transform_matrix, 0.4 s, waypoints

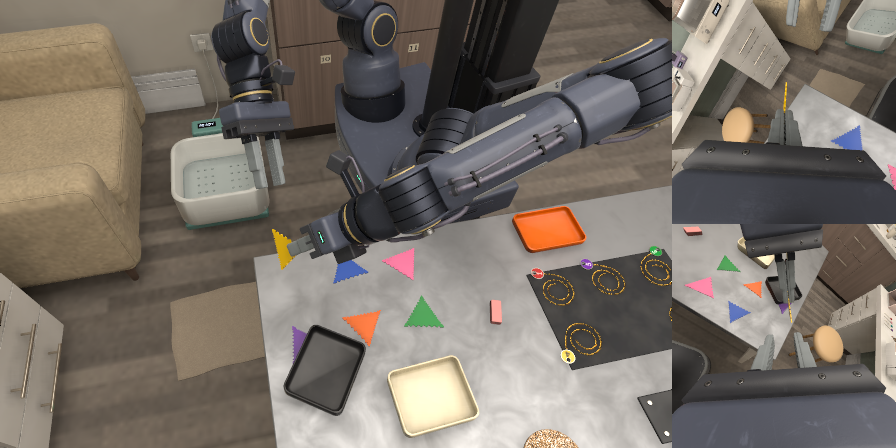R 406 204 184, 9 76 -64, 81 32 49, 28. L 399 320 147, 61 -36 -71, -79 -36 -50, 1. Camera 481 707 785, -20 -53 -83, -94 35 0
right matrix: -0.581 0.809 0.090 0.406 0.561 0.318 0.765 0.204 0.590 0.494 -0.638 0.184; gripper: 0.028
left matrix: 0.078 -0.788 0.611 0.399 -0.859 -0.365 -0.360 0.320 0.507 -0.496 -0.705 0.147; gripper: 0.001

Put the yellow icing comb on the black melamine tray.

right matrix: -0.582 0.808 0.089 0.396 0.557 0.316 0.768 0.151 0.593 0.497 -0.634 0.196; gripper: 0.068
left matrix: 0.236 -0.756 0.611 0.403 -0.887 -0.424 -0.182 0.344 0.396 -0.499 -0.771 0.138; gripper: 0.000
